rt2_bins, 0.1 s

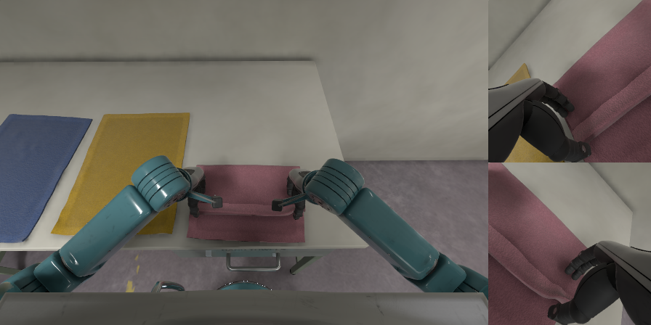R 354 -126 840, -21 0 -98, 98 0 -21, 56, tips 15 11 125, 21 82 126, 4 82 126. L 359 116 841, -21 0 -98, -98 0 21, 56, tips 15 -12 124, 21 -82 126, 4 -82 126. Base. Head 0 57. Camera 129 0 1375, 54 0 -84, 0 -100 0

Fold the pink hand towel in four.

0 127 128 126 128 123 128 107 128 128 128 128 128 128 128 128 128 128 128 126 128 123 128 106 128 128 128 128 128 128 128 128 128 128 128 128 128 128
